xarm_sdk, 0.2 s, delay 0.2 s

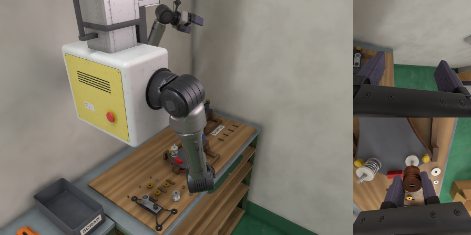R 359 -47 165, 0 0 -100, 12 -99 0, 33. L 624 128 691, 82 -42 -39, -20 -85 49, 94. Base. Camera -518 -653 972, 68 53 -51, 61 -79 -1
right.set_servo_cartesian([359.4, -46.7, 164.8, -179.9, -0.2, 6.7])
right.set_gripper_position(296)
left.set_servo_cartesian([623.8, 128.3, 690.6, 128.1, -51.3, 31.4])
left.set_gripper_position(850)
base.move(0.0, 0.0, 0.0)

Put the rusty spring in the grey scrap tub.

right.set_servo_cartesian([325.3, -36.1, 208.9, -180.0, 0.0, 6.6])
right.set_gripper_position(213)
